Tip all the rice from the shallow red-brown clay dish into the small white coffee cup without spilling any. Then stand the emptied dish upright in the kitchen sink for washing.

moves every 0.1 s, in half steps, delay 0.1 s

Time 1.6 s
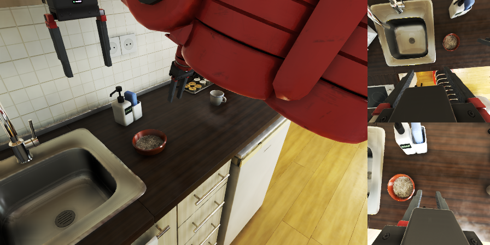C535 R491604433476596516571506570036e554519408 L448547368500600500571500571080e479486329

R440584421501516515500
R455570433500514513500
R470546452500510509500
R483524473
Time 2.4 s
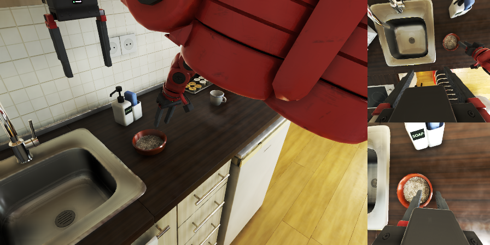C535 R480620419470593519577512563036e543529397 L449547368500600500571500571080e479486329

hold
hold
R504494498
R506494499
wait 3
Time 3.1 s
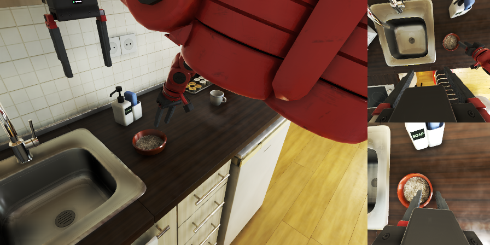C535 R480620419470593519577512563036e543529397 L449547368500600500571500571080e478486330

R502498499
R502512499
R500528500
R499546503
R499556503501500502500
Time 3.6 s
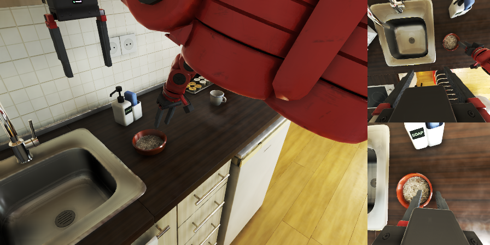C535 R480621419470593519577512563036e543530397 L449547368500600500571500571080e479486330

R500556504
R501550502
R503540501
R503528501
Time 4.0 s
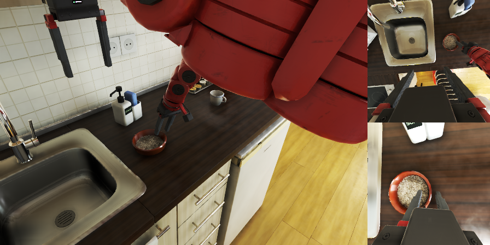C535 R480631419470594519577512563036e542539396 L448547368500600500571500571080e479486330

R502518499
hold
hold
R504498498500500500464
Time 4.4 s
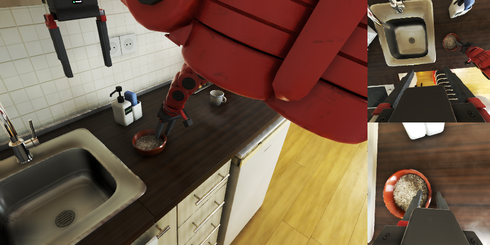C535 R480635420470593519577512563036e542543396 L448547368500600500571500571080e478486329

R504496498
hold
hold
hold
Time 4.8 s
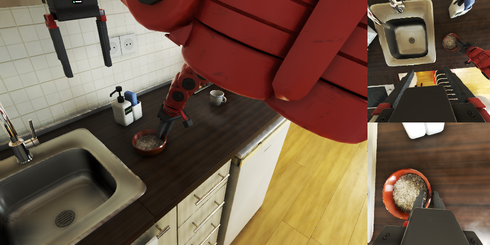C535 R480635420470593519577512563016e542544396 L449547368500600500571500571080e479486329

hold
R502494499
R502482499
R502466499501500502500
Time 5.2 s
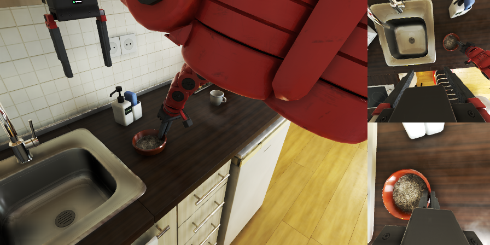C535 R480635420470593519577512562006e542544396 L448547368500600500571500571080e479486329

R502444499
R506432499
R504428500
R504438500
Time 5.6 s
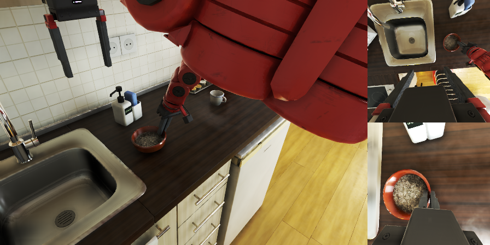C535 R480629419469593520577512563006e542537396 L448548368500600500571500571080e479486329

R504458500
R503476501
hold
hold
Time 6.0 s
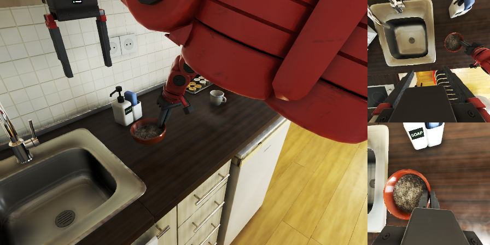C535 R480621420470593520577512563006e543530397 L449547368500600500571500571080e478486329

hold
hold
hold
R511490521496508502500
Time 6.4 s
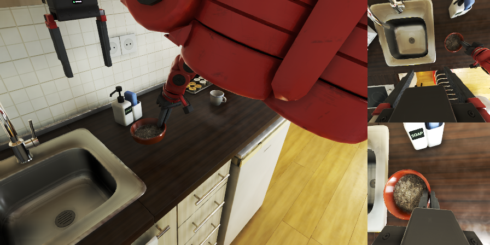C535 R480621420470593520577512562006e543530397 L448547368500600500571500571080e479486329

R522484545496516502500
R536474581498528501500
R549466605503536501500
R560458622510540502500
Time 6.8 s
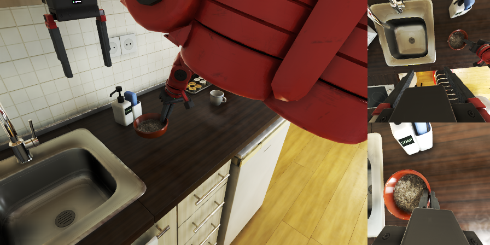C535 R483619427471593522583513555006e544529400 L448547368500600500571500571080e479486329

R569452631516542500500
R574448631521540498500
R578450630525540496500
R585452627528536494500e505478527
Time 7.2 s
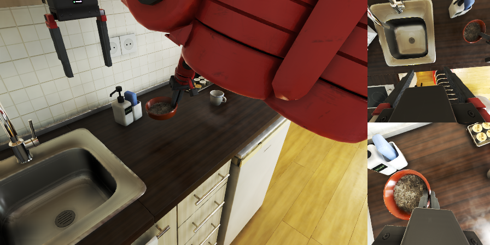C535 R494613448478591535593508536006e546522406 L449547368500600500571500571080e479486329

R590458622532534492500e515490524
R596462617534530491500e529512525
R600466612536526490500e534524525
R605470607536522487500
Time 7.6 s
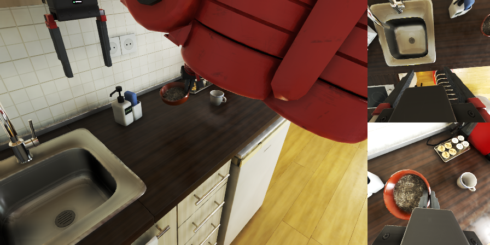C535 R508607467491584553598499519006e549519410 L448548368500600500571500571080e479486329

R613472605537520485500
R616476599539516484500
R618480594541514483500
R624484588543510479500
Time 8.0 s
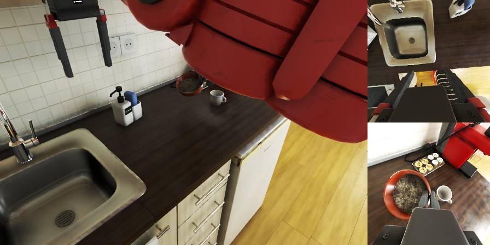C535 R525604484504572569599488506006e554522414 L449547368500600500571500571080e479486329

R626486585545508478500
R624488577544506477500
R617490567542504477500
R602492552537504480500
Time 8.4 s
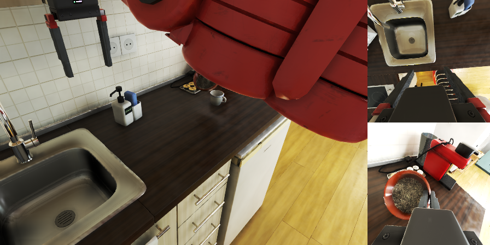C535 R545603498516553583597475497006e562530417 L449547368500600500571500571080e479486329

R578492540531502486500
R548494522520500491500
hold
hold
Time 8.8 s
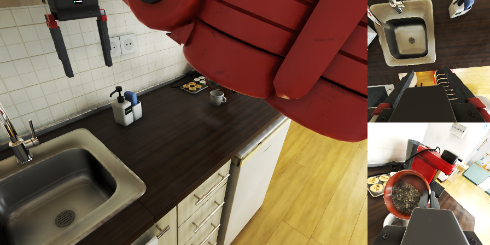C535 R557602504521538590594468491006e569539419 L449547368500600500571500571080e479486329

R504494498504500498500
hold
hold
hold
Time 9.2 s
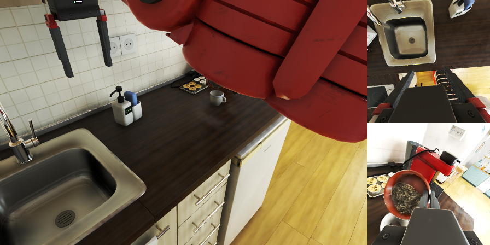C535 R557602504521537591594467491006e569540419 L449547368500600500571500571080e479486329

hold
hold
hold
hold
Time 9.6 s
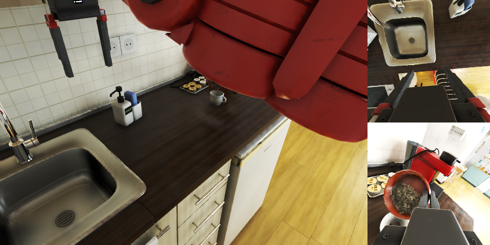C535 R557602504521536591594467491006e569541419 L449547368500600500571500571080e479486329

hold
R501496497505496497500
R501494497509492491500
R500492496509490484500
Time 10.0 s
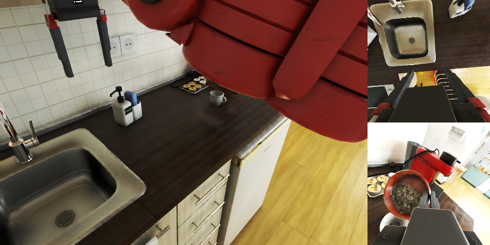C535 R557602504521535591594466492006e569541419 L449547368500600500571500571080e479486329

R497488495508488480500
R493488495506486477500
R491488496505486475500
R490486498505488475500
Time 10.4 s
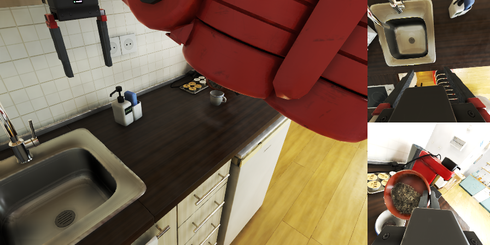C535 R556601504518530594590456497006e569542418 L449547368500600500571500571080e479486329

R489486497506488477500
R489486497505488479500
R492488498502490483500
R493488499500490484500e503502501
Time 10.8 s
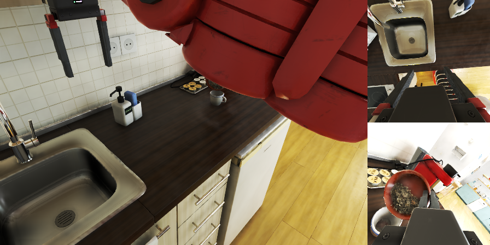C535 R555600504515525596583445501006e567543417 L449547368500600500571500571080e479486329

R495490498499492485500e507504501
R495492498499492485500e512508501
R492490498501492486500e509506500
R493490499501492486500e507508501
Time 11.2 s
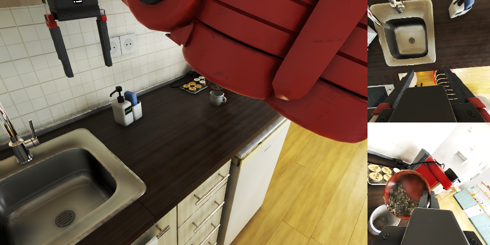C535 R553599504513525596578438506006e568542417 L449547368500600500571500571080e479486329

R493490499501492486500e507508501
R493490499501492486500
R493490499501492486500
R492490498500492487500
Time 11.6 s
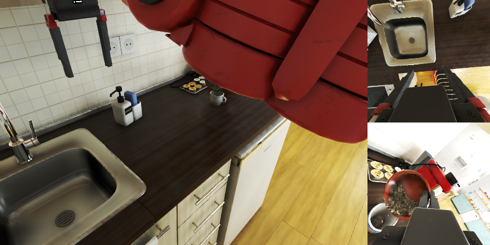C535 R552598504511524597572431509006e569543417 L449547368500600500571500571080e479486329

R492490498499492485500e498498501
R492490498499492485500e503500501
R494492497500492484500e504504500
R492492498501492486500e498504501
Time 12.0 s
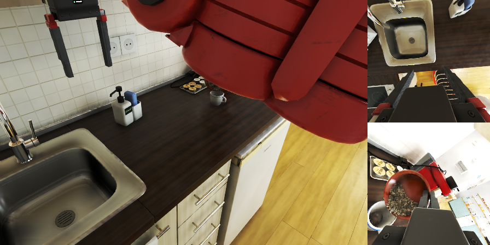C535 R550597504509524597565425512006e569542417 L449547368500600500571500571080e479486330

R492492498501492486500e498502501
R492492498501494486500e500502500
R491492496499494485500e500504500
R492492498499494485500e503506501
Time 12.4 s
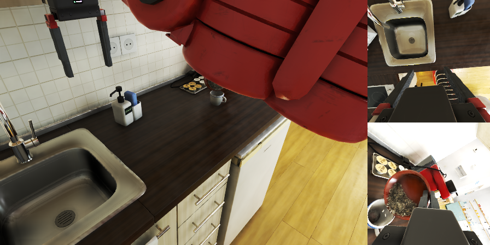C535 R549597504507523597558420515006e569542417 L449547368500600500571500571080e479486330

R492492498499494485500e503504501
R494492497501492486500
R494492497501492486500
R495492498501494486500
